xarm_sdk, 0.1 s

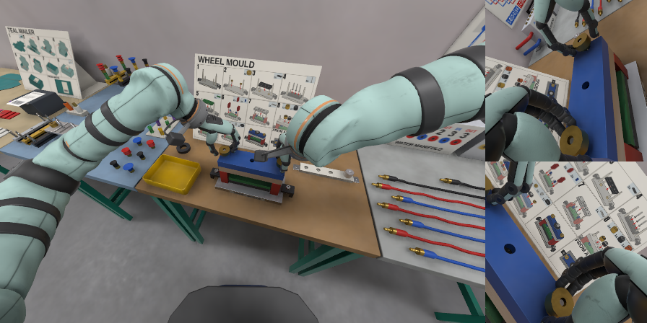R 441 -95 989, -1 0 -100, 100 -6 -1, 31, tips 13 18 104, 20 61 105, 5 62 105. L 483 55 988, 0 1 -100, -37 93 0, 32, tips 13 -17 104, 20 -62 105, 4 -62 105. Base. Head 1 39. Camera 179 2 1303, 64 1 -77, 1 -100 0
right.set_servo_cartesian([440.7, -94.6, 989.0, -179.3, 0.2, 86.5])
right.set_gripper_position(329)
right.move_thumb(13.1, 18.0, 104.0)
right.move_index(20.4, 61.4, 105.0)
right.move_middle(5.4, 62.1, 105.3)
left.set_servo_cartesian([483.3, 55.2, 988.4, 179.8, 0.4, -158.6])
left.set_gripper_position(340)
left.move_thumb(13.2, -17.3, 104.3)
left.move_index(19.8, -62.2, 105.2)
left.move_middle(4.4, -62.0, 105.2)
base.move(0.0, 0.0, 0.0)
head.move(0.6, 38.7)

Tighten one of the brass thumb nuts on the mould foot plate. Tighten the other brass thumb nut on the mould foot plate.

right.set_servo_cartesian([441.8, -96.6, 988.6, -179.4, -0.4, 113.5])
right.set_gripper_position(339)
right.move_thumb(13.2, 17.5, 104.0)
right.move_index(20.4, 61.5, 104.9)
right.move_middle(5.5, 62.1, 105.3)
left.set_servo_cartesian([483.4, 55.1, 988.9, 180.2, 0.1, -132.1])
left.set_gripper_position(350)
left.move_thumb(13.3, -16.0, 104.3)
left.move_index(19.7, -62.6, 105.2)
left.move_middle(5.3, -62.3, 105.2)
base.move(-0.1, 0.1, 0.0)
head.move(0.7, 38.7)
